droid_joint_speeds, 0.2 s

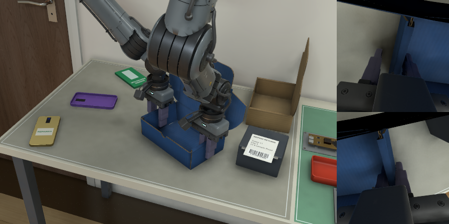R joints -18 2 -36 71 15 -53 10, 173 -71 830, 0 0 -100, 22 -97 0, 13. L joints -23 16 -39 78 4 -51 52, 123 138 829, 0 -1 -100, 22 -97 1, 40. Torso joints 761. Base. Camera -357 -735 1540, 42 71 -57, 87 -49 3

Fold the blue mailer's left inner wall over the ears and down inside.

[0.00, 0.00, 0.00, 0.00, 0.00, 0.00, 0.00, 0.90, 0.00, 0.00, -0.01, 0.00, 0.02, 0.01, 0.00, 0.90, 0.000, 0.000, 0.000, 0.00]
